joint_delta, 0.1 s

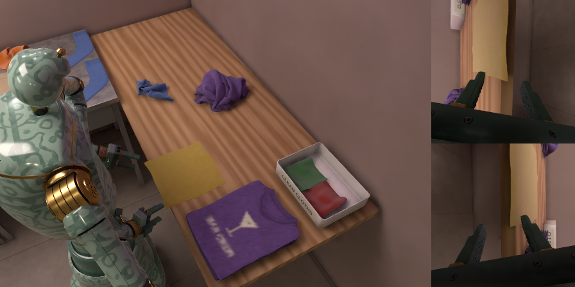R joints 21 49 -101 120 -43 -77 33, 262 -127 798, 83 36 -43, 39 19 90, 56. L joints 31 51 -113 128 -34 -85 35, 256 132 827, 81 -36 -46, -43 19 -89, 57. Torso joints 357. Base. Camera 191 -825 1984, 27 58 -77, 89 -46 -3

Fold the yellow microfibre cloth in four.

L485471507430466514536500 B500500500
